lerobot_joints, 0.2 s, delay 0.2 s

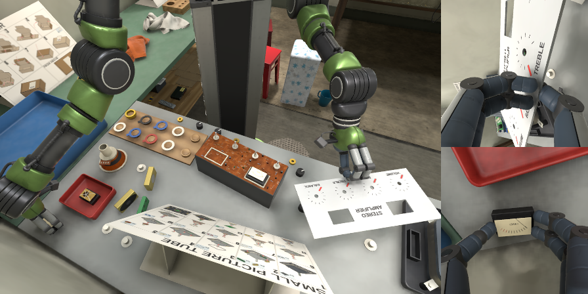R joints 47 19 53 -44 -69 -75, 380 -646 27, 9 -9 -99, 68 73 0, 46, tips 0 -32 146, 12 33 147, -12 29 147. L joints -1 -26 114 0 -62 1, 473 205 185, 92 0 -40, -40 0 -92, 0, tips 0 21 147, 12 14 118, -12 15 118. Torso joints 755. Base. Camera 679 -141 703, -58 5 -81, 14 99 -4
{"right_j1.pos": 46.5, "right_j2.pos": 19.1, "right_j3.pos": 53.0, "right_j4.pos": -43.6, "right_j5.pos": -68.6, "right_j6.pos": -75.3, "right_grip.pos": 36, "right_thumb_x.pos": 0.0, "right_thumb_y.pos": -32.1, "right_thumb_z.pos": 145.7, "right_index_x.pos": 11.5, "right_index_y.pos": 32.6, "right_index_z.pos": 146.7, "right_middle_x.pos": -11.5, "right_middle_y.pos": 28.7, "right_middle_z.pos": 146.8, "left_j1.pos": -0.8, "left_j2.pos": -25.6, "left_j3.pos": 114.0, "left_j4.pos": 0.1, "left_j5.pos": -62.0, "left_j6.pos": 0.9, "left_grip.pos": 0, "left_thumb_x.pos": 0.0, "left_thumb_y.pos": 21.1, "left_thumb_z.pos": 147.5, "left_index_x.pos": 11.5, "left_index_y.pos": 14.4, "left_index_z.pos": 117.9, "left_middle_x.pos": -11.5, "left_middle_y.pos": 14.6, "left_middle_z.pos": 117.6, "t1.pos": 755.1, "forward.pos": 0.0, "left.pos": 0.0, "turn_left.pos": 0.0}

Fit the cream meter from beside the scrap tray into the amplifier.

{"right_j1.pos": 46.2, "right_j2.pos": 16.6, "right_j3.pos": 61.2, "right_j4.pos": -42.2, "right_j5.pos": -72.7, "right_j6.pos": -79.6, "right_grip.pos": 21, "right_thumb_x.pos": 0.0, "right_thumb_y.pos": -16.9, "right_thumb_z.pos": 141.6, "right_index_x.pos": 11.5, "right_index_y.pos": 20.9, "right_index_z.pos": 144.5, "right_middle_x.pos": -11.5, "right_middle_y.pos": 18.1, "right_middle_z.pos": 143.6, "left_j1.pos": -0.7, "left_j2.pos": -25.7, "left_j3.pos": 114.1, "left_j4.pos": 0.1, "left_j5.pos": -61.8, "left_j6.pos": 0.9, "left_grip.pos": 0, "left_thumb_x.pos": 0.0, "left_thumb_y.pos": 4.8, "left_thumb_z.pos": 141.9, "left_index_x.pos": 11.5, "left_index_y.pos": 18.3, "left_index_z.pos": 115.3, "left_middle_x.pos": -11.5, "left_middle_y.pos": 17.4, "left_middle_z.pos": 116.2, "t1.pos": 755.2, "forward.pos": 0.1, "left.pos": 0.0, "turn_left.pos": 0.0}
